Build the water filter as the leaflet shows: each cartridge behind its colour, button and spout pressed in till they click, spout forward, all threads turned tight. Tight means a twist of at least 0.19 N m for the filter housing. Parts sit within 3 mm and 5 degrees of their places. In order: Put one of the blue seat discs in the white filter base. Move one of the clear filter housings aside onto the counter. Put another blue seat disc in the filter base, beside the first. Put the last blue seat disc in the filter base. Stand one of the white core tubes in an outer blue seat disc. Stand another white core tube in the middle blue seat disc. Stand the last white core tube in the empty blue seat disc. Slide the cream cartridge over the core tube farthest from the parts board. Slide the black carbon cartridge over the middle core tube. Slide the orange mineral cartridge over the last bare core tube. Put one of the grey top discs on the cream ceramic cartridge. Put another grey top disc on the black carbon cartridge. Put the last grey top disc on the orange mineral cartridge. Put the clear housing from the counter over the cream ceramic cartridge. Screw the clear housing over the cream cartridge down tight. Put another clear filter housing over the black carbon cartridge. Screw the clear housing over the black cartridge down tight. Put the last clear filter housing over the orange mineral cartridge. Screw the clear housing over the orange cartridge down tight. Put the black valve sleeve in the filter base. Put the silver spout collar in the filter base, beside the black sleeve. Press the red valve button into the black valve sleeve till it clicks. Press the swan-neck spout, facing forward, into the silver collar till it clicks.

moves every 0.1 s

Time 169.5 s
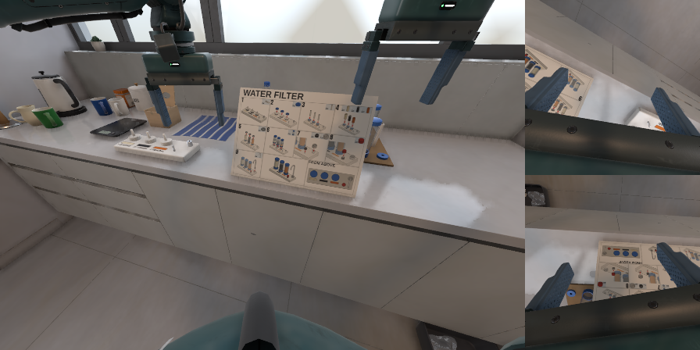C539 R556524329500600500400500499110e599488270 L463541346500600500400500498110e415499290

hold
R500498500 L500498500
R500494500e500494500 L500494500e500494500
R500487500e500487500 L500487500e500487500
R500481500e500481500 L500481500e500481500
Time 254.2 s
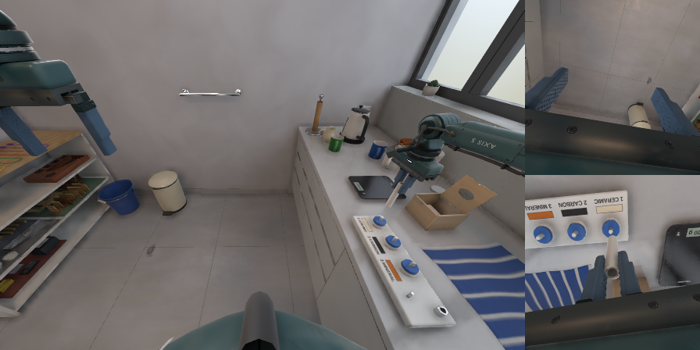C539 R613603357500600500484500599016e620540282 L421542316500600500400500499110e378512260

R502526498500501501500
R502525498
R501520499
R500513499
R500506500
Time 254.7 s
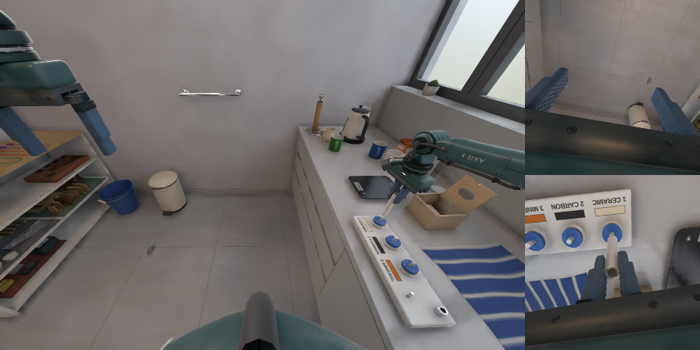C539 R614613356499600500485500599016e620544283 L421542316500600500400500498110e378512260

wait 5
R500499499
hold
hold
hold
hold
R500501500
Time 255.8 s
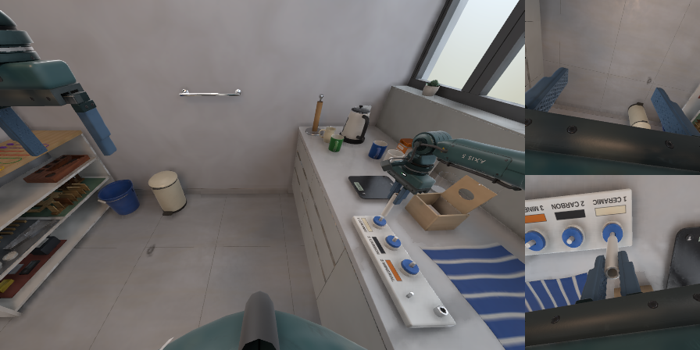C539 R614613356499600500485500599016e620544282 L421542316500600500400500498110e378512260

R500502500
R500504500
R501504500
R501505500500500501500
R501506500
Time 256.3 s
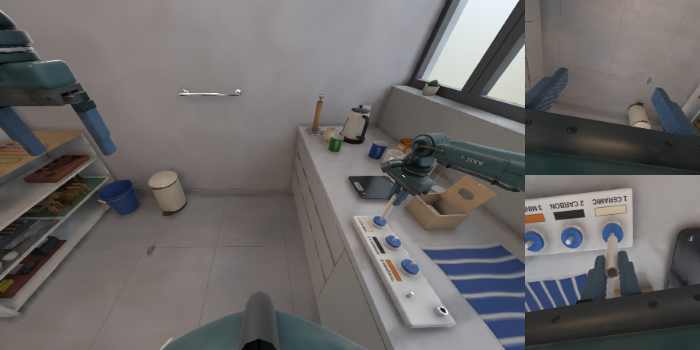C539 R614615356499600500485500599016e620545282 L421542316500600500400500498110e378512260

R500506500
R500506500
R500506500
R500506500
R500505500
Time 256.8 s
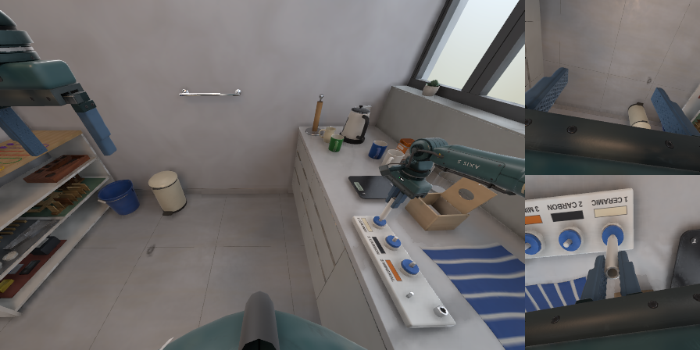C539 R614618356499600500485500599016e620546283 L421542316500600500400500498110e378512260

R500505500
R500506500
R500506500
R500505500
R500504500
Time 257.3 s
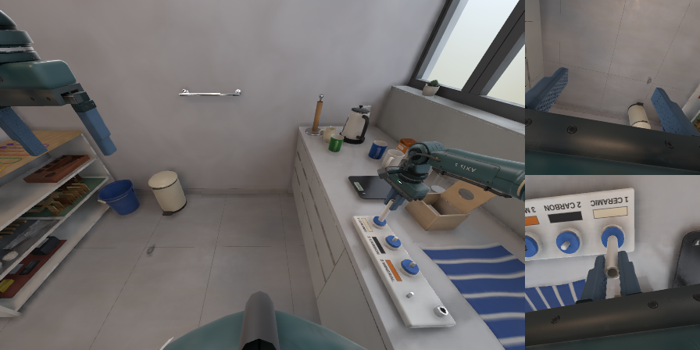C539 R614620356499600500485500599016e620547283 L421542316500600500400500498110e378512260

hold
R500502500
hold
hold
R500500500
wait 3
R500500500500500500515
hold
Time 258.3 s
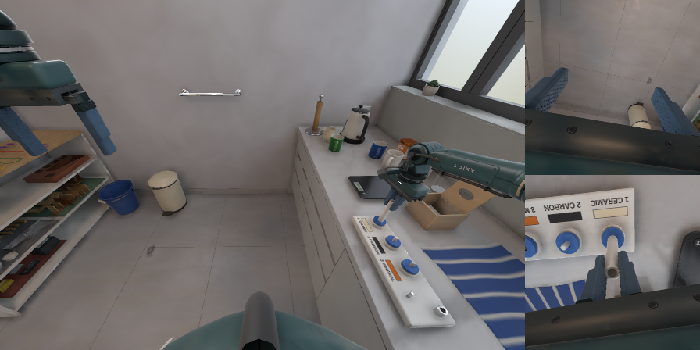C539 R614621356499600500485500599020e620547283 L421542316500600500400500498110e378512260

hold
hold
R500499500
R500495500
R500487500500500500507
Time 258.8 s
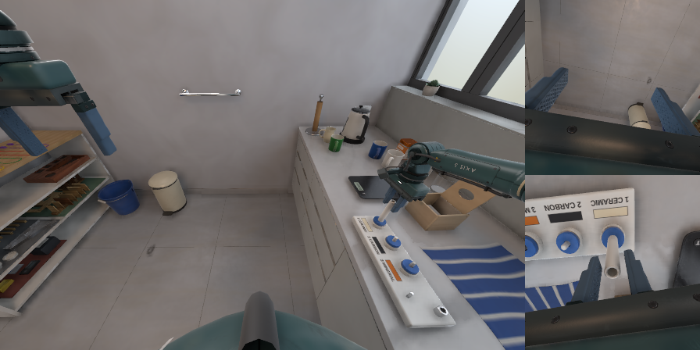C539 R614620356499600500485500599031e620547283 L421542316500600500400500498110e378512260

R500476500
R500468500
R500464500
R500468500
R500477500
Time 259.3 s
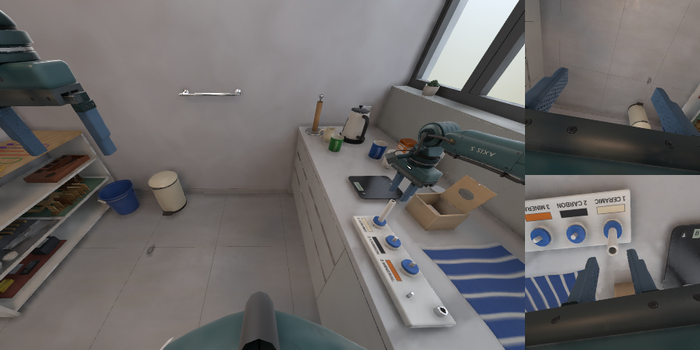C539 R614605356499600500485499599038e621542281 L421542316500600500400500498110e378512260

R500487500
R500495500
R500499500
hold
R500500500
B498500498
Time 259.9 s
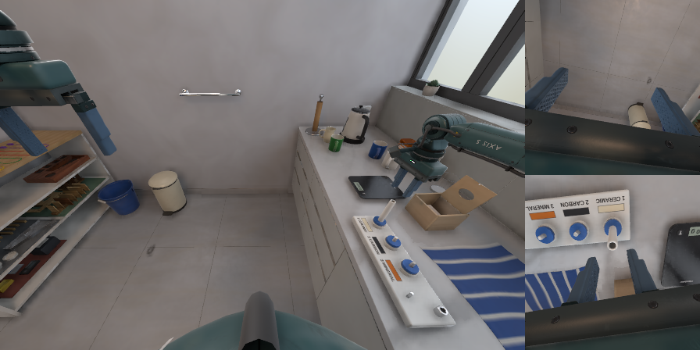C539 R614601356499600500485500599038e621541281 L421542316500600500400500498110e378512260

B490499491
B476498479
B462498467
B450498457
B442498449
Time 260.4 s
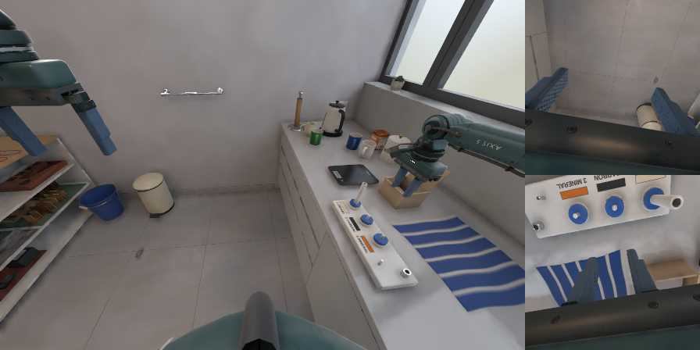C539 R614601356499600500485500599038e620541286 L421542316500600500400500499110e377512261

B436498444
B435498443
B437498445
B443498450
B453498458
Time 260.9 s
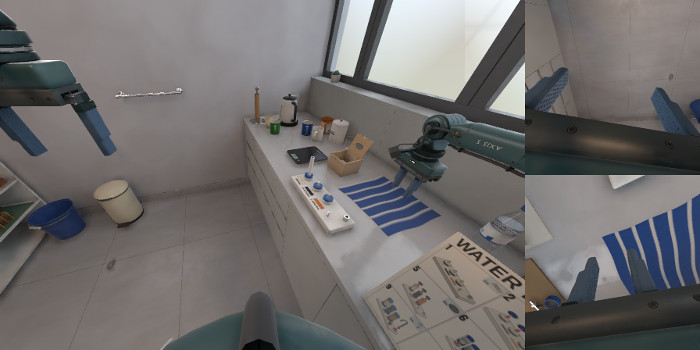C539 R614601356498600500485499599038e621541282 L421542316499600500400500498110e378512261

B464499468
B477499480
B490499491
B493496492
B486490484
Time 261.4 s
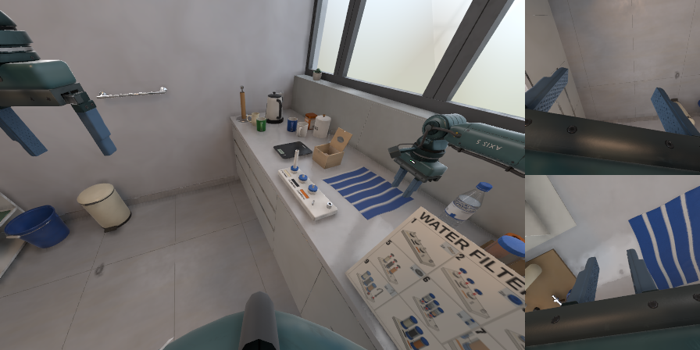C540 R614601356499600500485500599038e621541281 L421542316500600500400500499110e378512259

B474482473
B463476463
B455471455
B450469449
B448468447
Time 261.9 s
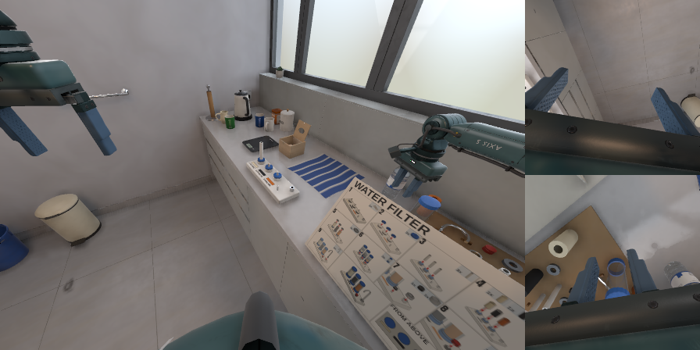C539 R614601356499600500485500599038e621541281 L421542316500600500400500499110e378512260

B448468447
B452470450
B457473455
B465477463
B474483473
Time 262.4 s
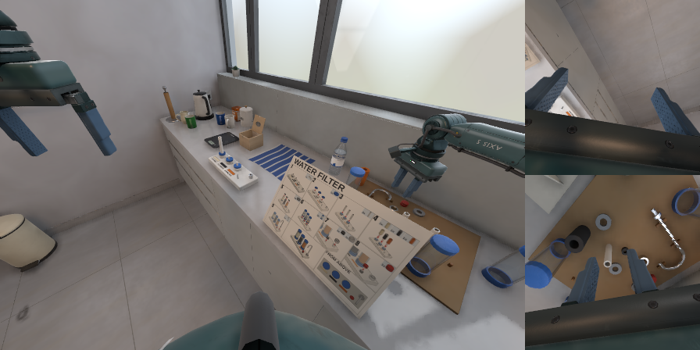C539 R614601356498600500485499599038e619541284 L420542316499600500400499498110e376512261

B485490484
hold
hold
hold
hold
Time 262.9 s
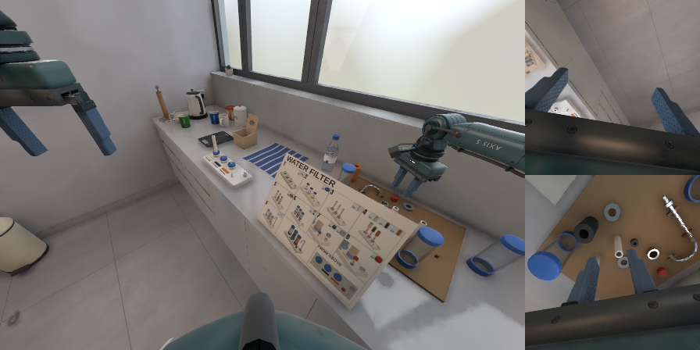C539 R614601356499600500485500599038e621541281 L421542316500600500400500498110e378512260

hold
hold
hold
R504502498
R510505494
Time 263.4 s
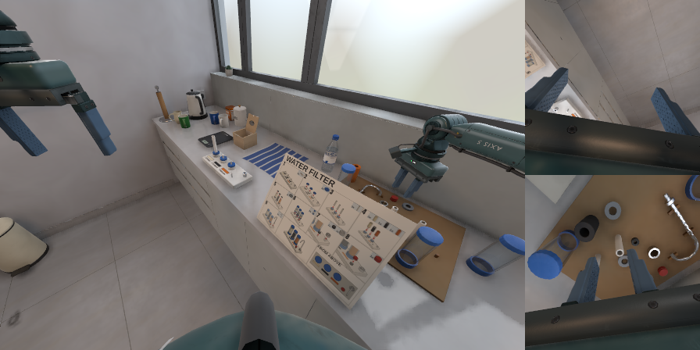C539 R615602355499600500485500599038e621541281 L421542316500600500400500498110e378512260

R519511489
R527516485500499499500
R534520480
R538523478500498499500
R535523480
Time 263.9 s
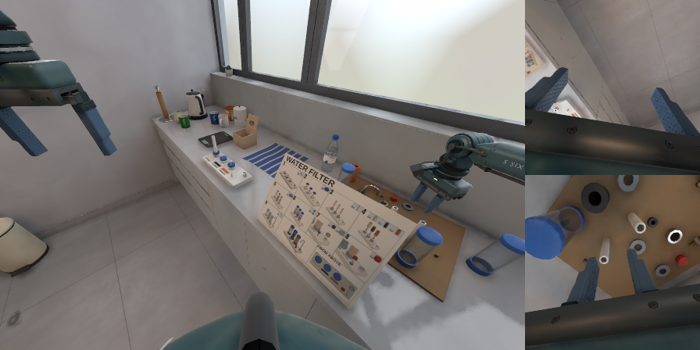C539 R631611346500600500483500599038e626544273 L421542316500600500400500498110e378512260

R527522485
R517517491
R508512495
R503506498
hold
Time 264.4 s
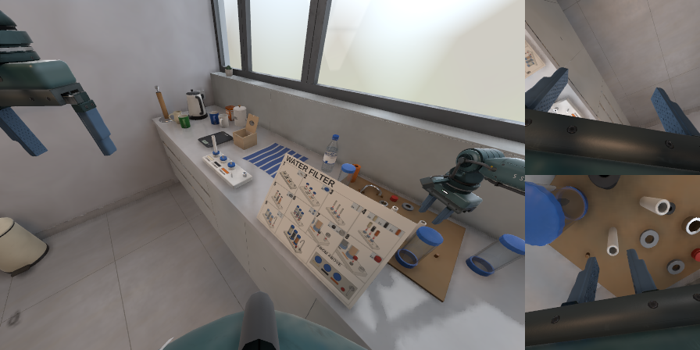C539 R637618343500600500483500599038e628547270 L421542316500600500400500498110e378512260

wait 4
R499500501
hold
hold
hold
R500503500
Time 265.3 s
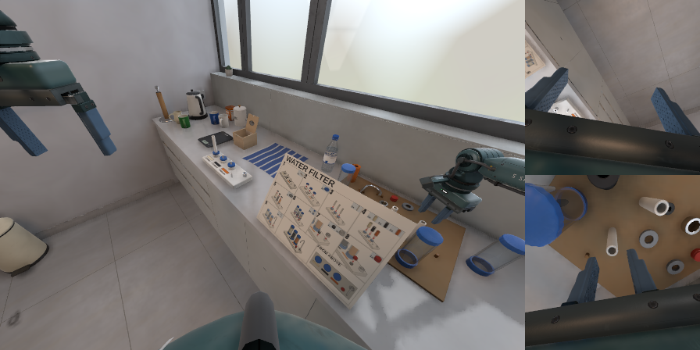C539 R637618343500600500483500599038e628547270 L421542316500600500400500498110e378512260

R500506500
R500512500500499500500
R501518500
R500523500
R500524500
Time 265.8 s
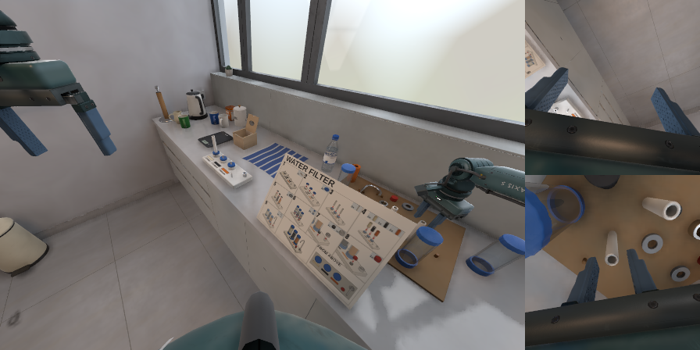C539 R637627343500600500482500598038e627549272 L421542316500600500400500499110e378512260

R500521499
R501516499
R500509500
R499505500
hold
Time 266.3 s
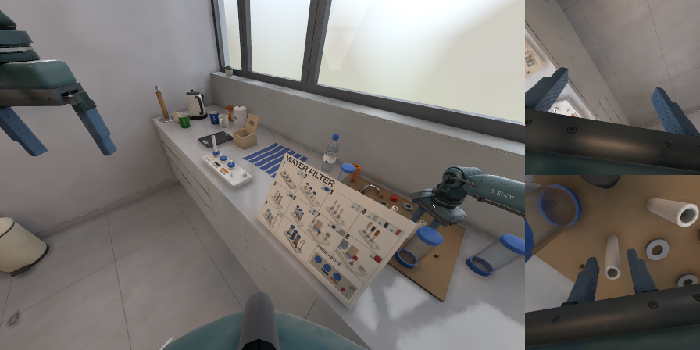C539 R637632343500600500483500598038e626552273 L421542316500600500400500498110e378512260

hold
R500500500500500500470
hold
hold
hold
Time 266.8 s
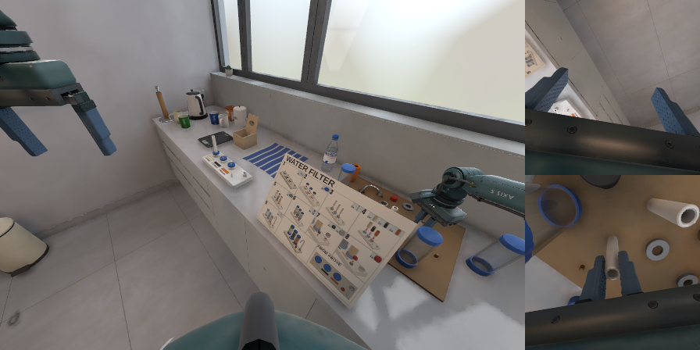C539 R637633343500600500482500598017e626552273 L421542316500600500400500498110e378512260

hold
hold
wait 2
R500494501
R499487501
R496475502
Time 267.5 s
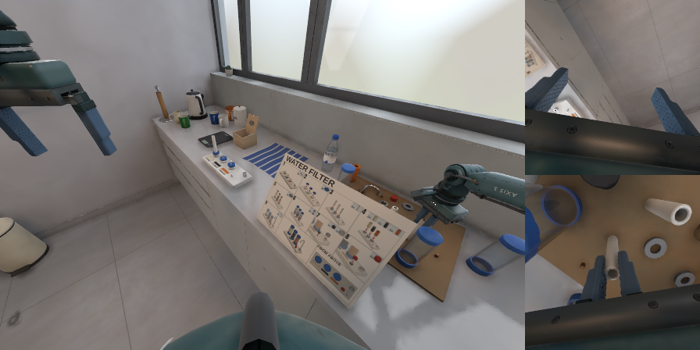C539 R637629343500600500482500598016e626551273 L421542316500600500400500498110e378512260

R492465504
R487456506e503481498
R481452508e500480501
R477451510e498483504
R475455511e496488507
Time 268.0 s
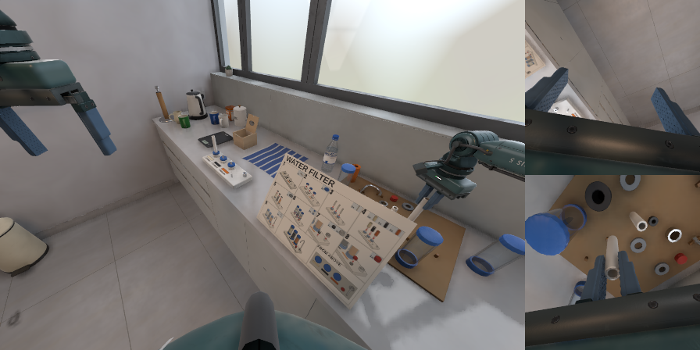C539 R628606347500600500482500598016e627543272 L421542316500600500400500499110e378512260

R475466511
R476477511
R482489509500499500500
R488497506
R494501503
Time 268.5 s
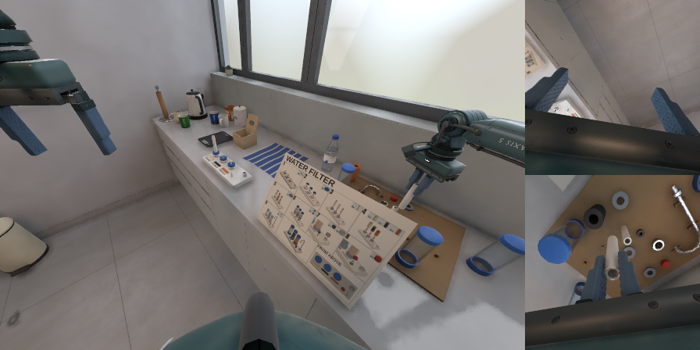C539 R619597351500600500482500598016e624540276 L421542316500600500400500498110e378512260

hold
R500501500
hold
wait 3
R501500499
hold
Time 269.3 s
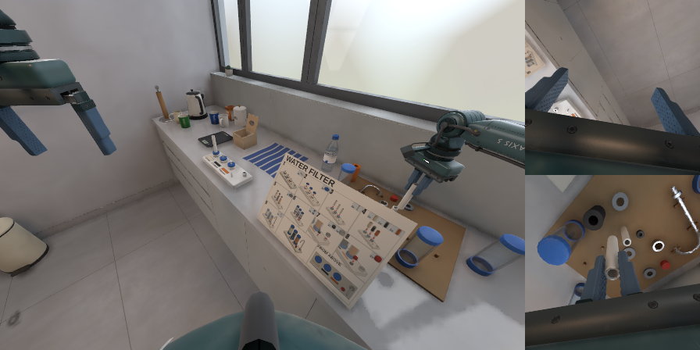C539 R619598351500600500482500598016e624540276 L421542316500600500400500498110e378512260

hold
hold
B501501501
B506504508
B516511520
